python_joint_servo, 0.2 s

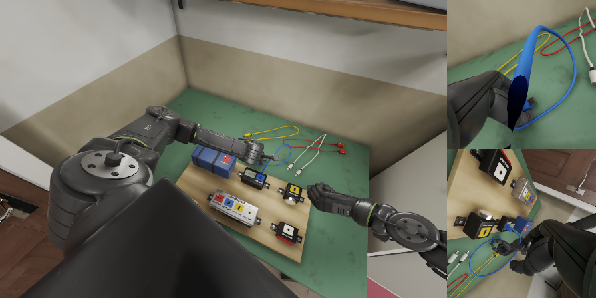R joints 83 51 -113 117 -57 12 39, 449 -29 165, 69 58 -44, -71 67 -24, 13, tips 12 22 105, 13 57 106, 6 37 62, -8 34 55, -18 32 50. L joints 51 46 -87 101 15 -63 114, 530 184 16, 15 -25 -96, -85 -52 0, 12, tips 13 -22 104, 13 -57 105, 5 -36 62, -8 -34 55, -17 -33 50. Torso joints 774. Base. Head 40 53. Camera 111 48 636, 45 39 -80, 65 -76 0
right.servo_j([1.452, 0.885, -1.968, 2.048, -0.991, 0.204, 0.682])
right.gripper.move(0.013)
right.move_thumb(0.012, 0.022, 0.105)
right.move_index(0.013, 0.057, 0.106)
right.move_middle(0.006, 0.037, 0.062)
right.move_ring(-0.008, 0.034, 0.055)
right.move_little(-0.018, 0.032, 0.050)
left.servo_j([0.891, 0.802, -1.510, 1.765, 0.261, -1.100, 1.987])
left.gripper.move(0.012)
left.move_thumb(0.013, -0.022, 0.104)
left.move_index(0.013, -0.057, 0.105)
left.move_middle(0.005, -0.036, 0.062)
left.move_ring(-0.008, -0.034, 0.055)
left.move_little(-0.017, -0.033, 0.050)
torso.move(0.774)
base.move(0.000, 0.000, 0.000)
head.move(0.703, 0.928)

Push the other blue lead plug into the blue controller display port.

right.servo_j([1.451, 0.885, -1.967, 2.048, -0.990, 0.204, 0.681])
right.move_thumb(0.012, 0.021, 0.104)
right.move_index(0.012, 0.057, 0.106)
right.move_little(-0.018, 0.032, 0.049)
left.servo_j([0.889, 0.794, -1.511, 1.758, 0.257, -1.109, 1.987])
left.gripper.move(0.015)
left.move_thumb(0.013, -0.020, 0.104)
left.move_index(0.013, -0.058, 0.105)
left.move_ring(-0.009, -0.034, 0.055)
left.move_little(-0.017, -0.032, 0.050)
